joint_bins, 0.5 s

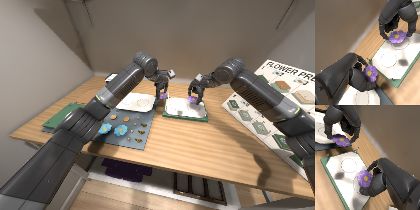R joints 89 42 -59 91 66 -78 26, 631 -193 93, 1 3 -100, 95 31 2, 38, tips 15 10 125, 15 81 125, 6 45 65, -10 42 58, -22 41 52. L joints 90 7 -53 68 53 -82 16, 658 -25 101, 0 0 -100, -84 54 0, 37, tips 15 -11 125, 15 -81 126, 6 -45 65, -10 -42 58, -21 -41 52. Torso joints 165. Base. Head 0 30. Camera 183 -2 432, 76 0 -65, 0 -100 0

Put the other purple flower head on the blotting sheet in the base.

123 132 123 129 123 137 132 59 128 128 128 128 128 128 128 128 128 128 128 128 128 128 128 130 123 127 121 127 130 127 60 128 128 128 128 128 128 128 128 128 128 128 128 128 128 128 128 128 128 128 128 128
